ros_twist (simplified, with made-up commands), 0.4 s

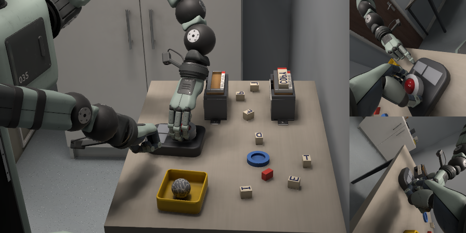R 430 -56 26, 24 16 -96, 3 99 17, 0, tips 28 66 80, 24 93 102, 5 34 54, -8 32 50. L 461 55 43, 0 0 -100, 1 100 0, 50, tips 13 -8 105, 18 -70 105, 3 -72 105, -10 -66 102. Base. Camera 895 -973 716, -35 79 -50, 93 37 -6

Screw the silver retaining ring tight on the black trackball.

right_twist: {linear: {x: 0.000, y: -0.001, z: 0.000}, angular: {x: 0.00, y: 0.00, z: 0.00}}
right_gripper: {position: 0.000}
right_thumb: {thumb_x: 0.000, thumb_y: 0.000, thumb_z: 0.000}
right_index: {index_x: 0.000, index_y: -0.001, index_z: 0.003}
right_middle: {middle_x: 0.000, middle_y: 0.000, middle_z: 0.000}
right_ring: {ring_x: 0.000, ring_y: 0.000, ring_z: 0.000}
left_twist: {linear: {x: 0.002, y: 0.005, z: -0.001}, angular: {x: -0.01, y: 0.00, z: -1.46}}
left_gripper: {position: 0.035}
left_thumb: {thumb_x: 0.000, thumb_y: 0.000, thumb_z: 0.000}
left_index: {index_x: 0.000, index_y: 0.000, index_z: 0.000}
left_middle: {middle_x: 0.000, middle_y: 0.000, middle_z: 0.000}
left_ring: {ring_x: 0.000, ring_y: 0.000, ring_z: 0.000}
cmd_vel: {linear: {x: 0.000, y: 0.000}, angular: {z: 0.000}}
